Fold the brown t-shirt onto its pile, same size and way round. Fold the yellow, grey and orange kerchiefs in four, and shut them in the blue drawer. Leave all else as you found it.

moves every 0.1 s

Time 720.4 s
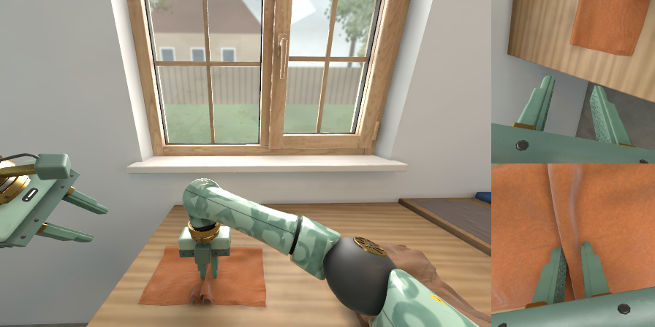C517 R479601326500600501600500501018e541557291 L430553311519581556501557418040e368541242 E500517

hold
R500503499500500500493
R500503499500500500493
R500503500500500500495
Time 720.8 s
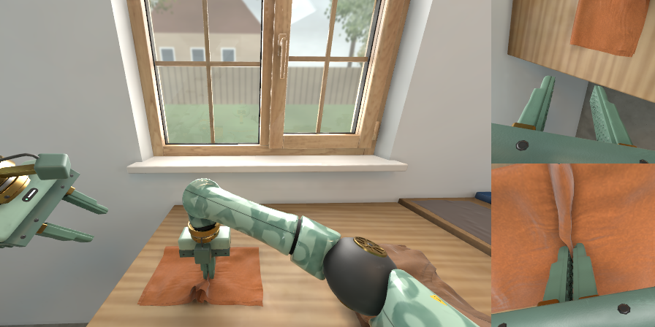C517 R479601326500600501600500501002e541557291 L430553311519581556501557418040e368541242 E500517

hold
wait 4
R500499500
R500498499
R500494499499500500500
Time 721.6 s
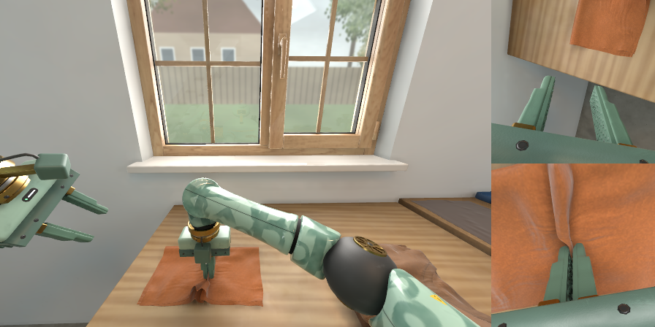C517 R479601326500600500600500501002e541557291 L430553311519581556501556417040e368541241 E500517

R501489499
R500486499
R500485499
R500484499
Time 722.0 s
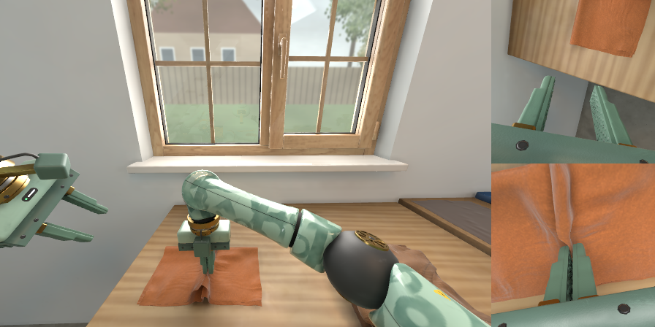C517 R479596325500600499600500501002e541553291 L430553311519581556501557418040e368541241 E500517

R501484500
R500486499
R500488499
R500491499
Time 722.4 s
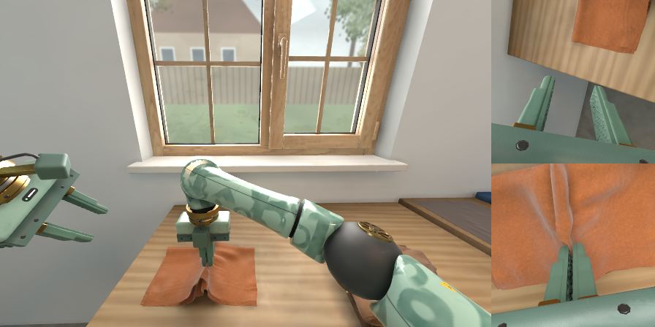C517 R479591325500600499600500501002e540549291 L430553311519581556501557418040e368541241 E500517

R500493500
R500496500
hold
hold
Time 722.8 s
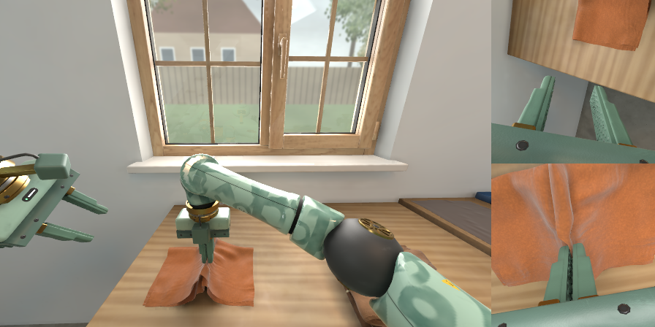C517 R479588325500600499600500501002e540548291 L430553311519581556501557418040e368541241 E500517

R500497499
R500494499
R501490498
R501488498
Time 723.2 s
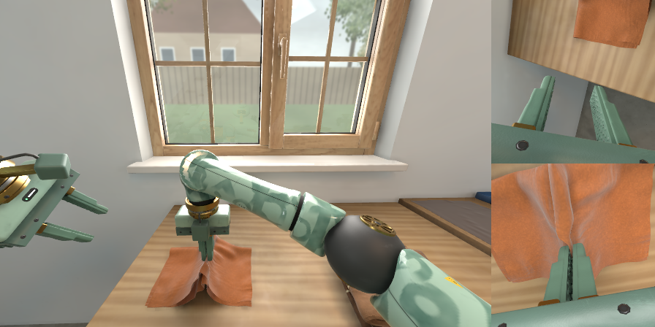C517 R479586325500600499600500501002e540547291 L430553311519581556501557418040e368541241 E500517

R501485498
R501483498
R502483497501500500500
R503483497
